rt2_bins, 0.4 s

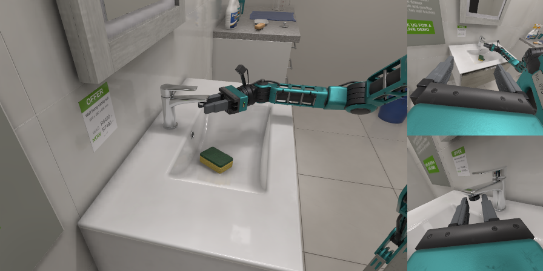R 363 -649 898, 100 -8 0, -8 -100 0, 31. L 312 64 1191, 26 -93 -26, -96 -28 1, 94. Camera 729 -57 1275, -43 -70 -57, -85 52 0

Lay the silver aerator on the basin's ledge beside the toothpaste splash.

0 128 127 129 128 128 173 171 128 128 128 128 128 128 0
